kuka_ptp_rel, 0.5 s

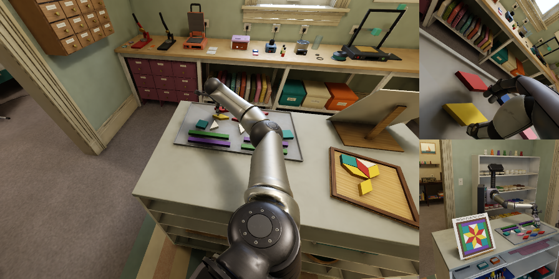R joints 67 70 121 58 43 82 -108, 482 -610 58, 0 0 -100, 8 -100 0, 46, tips 13 10 105, 20 68 105, 5 68 105, -8 34 55. Torso joints 782. Base. Head -50 47. Camera 102 -64 555, 44 -52 -73, -77 -64 0

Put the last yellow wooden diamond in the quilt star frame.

PTP_REL {A1 -2.95, A2 -0.26, A3 -1.45, A4 -0.86, A5 1.01, A6 -3.66, A7 2.20}
GRIP(42.1)
SET_thumb({thumb_x -0.1, thumb_y 3.3, thumb_z 0.0})
SET_index({index_x 0.0, index_y -2.8, index_z 0.0})
SET_middle({middle_x 0.0, middle_y -3.0, middle_z 0.0})
